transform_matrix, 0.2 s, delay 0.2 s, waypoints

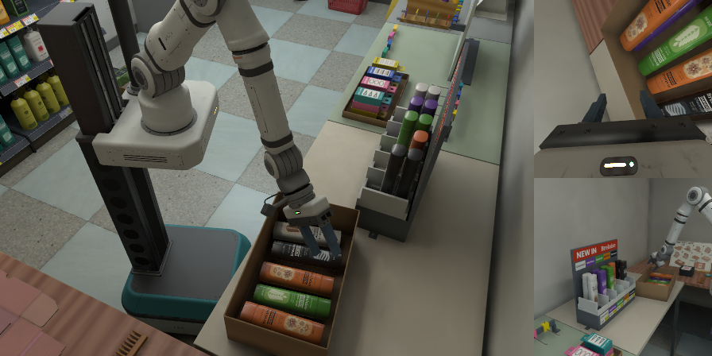R 523 -393 176, 48 -51 -72, -58 43 -69, 60. Base. Camera 456 -936 937, -8 70 -71, 99 11 -1
matrix: -0.662 -0.579 0.476 0.523 -0.744 0.430 -0.512 -0.393 0.092 -0.692 -0.716 0.176; gripper: 0.060
base: 0.000 0.000 0.000

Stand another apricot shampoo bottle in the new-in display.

matrix: -0.810 -0.424 0.406 0.501 -0.579 0.687 -0.438 -0.428 -0.093 -0.590 -0.802 0.169
base: 0.001 0.000 0.000
